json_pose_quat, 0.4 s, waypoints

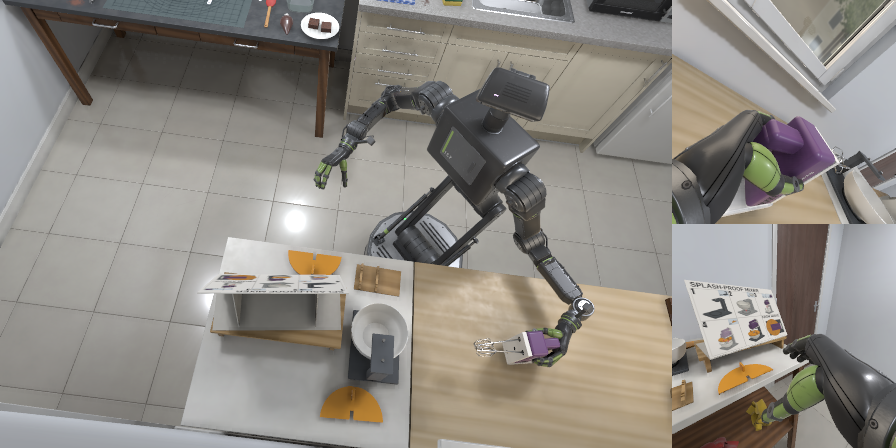R 440 -225 971, 43 60 -67, 89 -14 44, 92, tips 15 -7 124, 21 100 126, 4 100 125, -12 101 122, -28 100 104. L 209 610 937, 87 -46 -17, -47 -88 -1, 69, tips 15 -2 124, 20 -86 125, 3 -86 125, -13 -86 122, -28 -87 109. Base. Camera 986 424 2295, -31 -34 -89, -83 55 8
{"right": {"position": [0.440, -0.225, 0.971], "rotation": [0.065, -0.640, -0.653, -0.398], "gripper": 0.092, "thumb": [0.015, -0.007, 0.124], "index": [0.021, 0.100, 0.126], "middle": [0.004, 0.100, 0.125], "ring": [-0.012, 0.101, 0.122], "little": [-0.028, 0.100, 0.104]}, "left": {"position": [0.209, 0.610, 0.937], "rotation": [0.152, 0.742, -0.188, 0.625], "gripper": 0.069, "thumb": [0.015, -0.002, 0.124], "index": [0.020, -0.086, 0.125], "middle": [0.003, -0.086, 0.125], "ring": [-0.013, -0.086, 0.122], "little": [-0.028, -0.087, 0.109]}, "base": [0.000, 0.000, 0.000]}

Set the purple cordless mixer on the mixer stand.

{"right": {"position": [0.439, -0.225, 0.971], "rotation": [0.066, -0.641, -0.653, -0.398], "little": [-0.028, 0.100, 0.105]}, "left": {"position": [0.216, 0.604, 0.937], "rotation": [0.157, 0.737, -0.203, 0.625], "gripper": 0.054, "thumb": [0.019, -0.055, 0.112], "index": [0.020, -0.058, 0.120], "middle": [0.004, -0.070, 0.122], "ring": [-0.013, -0.078, 0.121], "little": [-0.028, -0.083, 0.110]}}
